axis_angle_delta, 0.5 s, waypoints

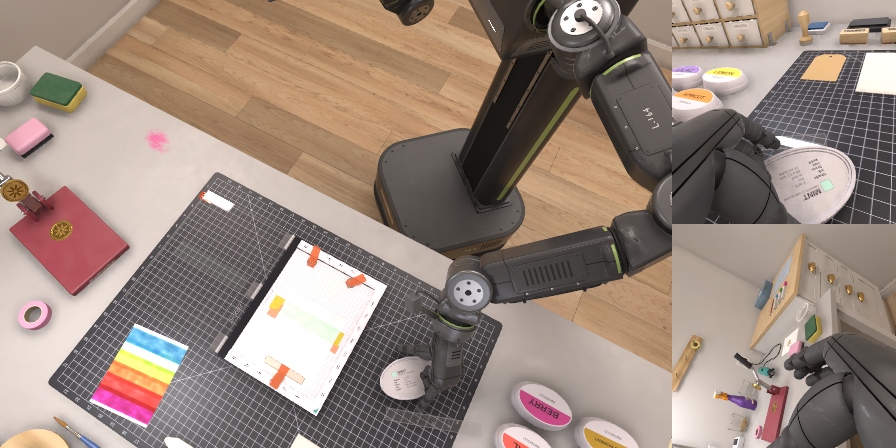R 491 -91 253, 63 77 14, 76 -57 -31, 81, tips 13 -10 103, 18 89 104, 3 90 105, -11 90 102, -24 88 86. L 442 602 25, 48 -1 -87, -1 -100 1, 61, tips 13 11 103, 13 -89 104, 5 -37 63, -8 -34 56, -18 -33 50. Camera 596 658 833, -12 -40 -91, -97 26 1

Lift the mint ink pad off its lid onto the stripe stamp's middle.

right position: 0.0 0.0 0.0; rotation: 0.63 -0.75 -0.19 0.1
left position: 0.0 0.0 0.0; rotation: 0.94 -0.27 -0.20 0.1; gripper: 4.2; thumb: 0.0 -1.3 0.1; index: 0.0 1.2 0.1; middle: 0.0 0.0 0.0; ring: 0.0 -0.1 0.0; little: 0.1 0.0 0.0
